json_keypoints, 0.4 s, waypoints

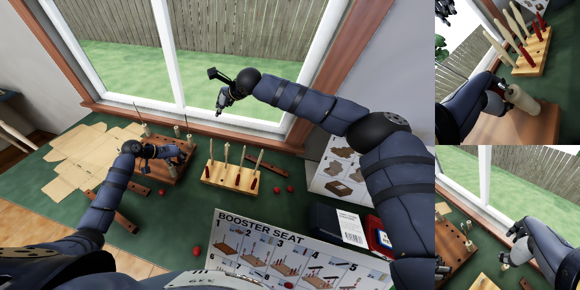R 645 72 312, -1 38 -92, 99 11 4, 25, tips 15 19 124, 15 74 125, 6 43 74, -10 40 66, -22 39 60. L 514 243 81, 13 -17 -98, -54 82 -22, 12, tips 16 -35 124, 23 -59 125, 6 -65 125, -10 -43 56, -22 -42 51. Base. Head 7 48. Camera 127 9 676, 66 8 -75, 12 -99 0
{"right": {"points": [646.1, 25.5, 423.2, 622.4, 69.2, 311.7, 667.3, 74.3, 313.3], "thumb": [14.8, 18.6, 123.9], "index": [14.7, 74.5, 125.3], "middle": [6.5, 43.1, 73.8], "ring": [-9.7, 39.9, 65.9], "little": [-21.6, 38.8, 59.8]}, "left": {"points": [497.5, 263.5, 198.1, 505.0, 256.5, 77.5, 522.3, 230.1, 84.4], "thumb": [15.9, -34.9, 123.7], "index": [23.5, -59.1, 124.8], "middle": [6.2, -65.3, 124.6], "ring": [-10.3, -42.8, 56.0], "little": [-22.1, -41.5, 50.8]}, "base": [0.0, 0.0, 0.000], "head": [0.120, 0.846]}

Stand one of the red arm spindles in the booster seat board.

{"right": {"points": [645.5, 26.7, 428.4, 622.7, 69.5, 316.3, 667.7, 74.7, 318.3], "thumb": [14.9, 18.5, 123.9], "index": [14.5, 74.5, 125.3], "middle": [6.5, 43.9, 73.0], "ring": [-9.8, 40.3, 66.2], "little": [-21.1, 39.3, 59.4]}, "left": {"points": [497.3, 265.3, 202.9, 501.3, 263.0, 80.8, 526.2, 225.0, 91.2], "thumb": [14.9, -26.4, 124.6], "index": [23.5, -67.4, 124.9], "middle": [6.1, -68.5, 124.7], "ring": [-10.2, -40.6, 61.9], "little": [-21.2, -39.3, 55.9]}, "head": [0.121, 0.846]}
